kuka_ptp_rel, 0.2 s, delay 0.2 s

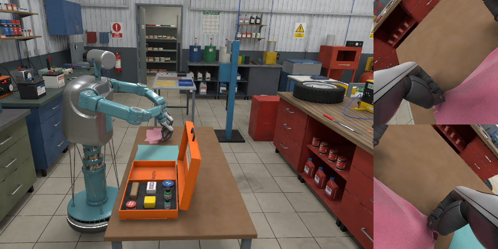R joints 84 14 -91 82 55 -76 73, 543 -25 821, -26 0 -97, 97 0 -26, 0, tips 14 35 124, 20 42 123, 4 46 125. L joints 83 39 -89 95 57 -70 61, 543 178 822, -26 0 -96, -96 1 26, 0, tips 15 -35 125, 19 -48 125, 3 -45 125. Torso joints 259. Base. Camera 592 -1813 1580, 5 94 -34, 100 -5 3

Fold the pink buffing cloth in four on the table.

L: GRIP(0.4)
